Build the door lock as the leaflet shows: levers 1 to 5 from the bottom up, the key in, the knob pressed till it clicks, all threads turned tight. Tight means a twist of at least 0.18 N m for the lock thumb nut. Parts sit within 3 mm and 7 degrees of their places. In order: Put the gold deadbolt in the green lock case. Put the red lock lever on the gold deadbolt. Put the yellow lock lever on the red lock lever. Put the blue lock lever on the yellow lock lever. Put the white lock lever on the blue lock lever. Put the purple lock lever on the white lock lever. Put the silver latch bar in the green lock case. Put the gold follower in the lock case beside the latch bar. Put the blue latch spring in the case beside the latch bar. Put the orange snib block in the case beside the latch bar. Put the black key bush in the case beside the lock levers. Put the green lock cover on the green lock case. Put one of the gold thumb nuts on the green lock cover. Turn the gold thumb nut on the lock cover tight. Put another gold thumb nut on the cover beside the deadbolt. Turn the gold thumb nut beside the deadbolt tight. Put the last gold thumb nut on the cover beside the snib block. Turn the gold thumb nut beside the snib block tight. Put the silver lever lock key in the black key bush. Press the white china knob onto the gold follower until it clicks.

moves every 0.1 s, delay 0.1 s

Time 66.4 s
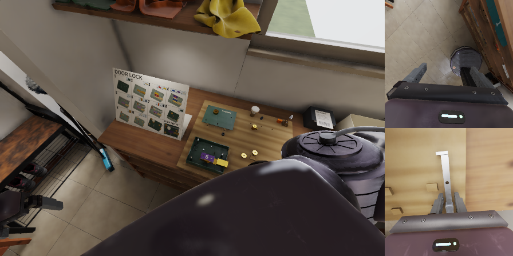C556 R601669284500600500593500464027e615528263 L395612255500600500587500549110e383514187 E470556

hold
hold
hold
R500498499
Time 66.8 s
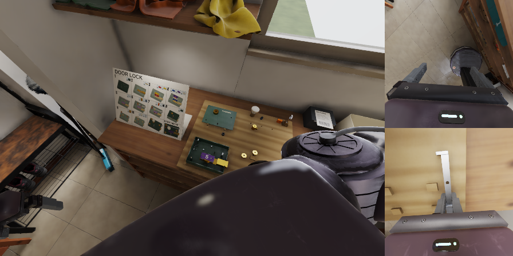C556 R601669284500600500593500464014e615528264 L395612255500600500587500549110e383514187 E470556

R498490501500496500500
R493480504500492500500e496486490
R481474510500486500500e495485492
R468474518501480500500e496490501
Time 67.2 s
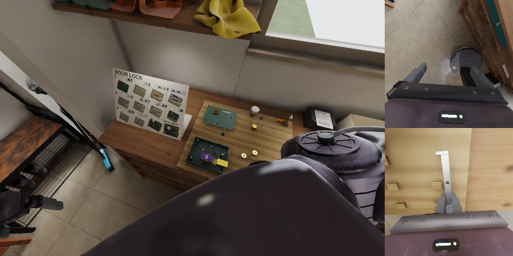C556 R597663287500600500597500476014e614524261 L395612255500600500587500549110e383514188 E470555

R461480523500476500500e499499513
R458487526500473500500e502510522
R457493527500471500500e503518531
R456496528501470500500e503524535
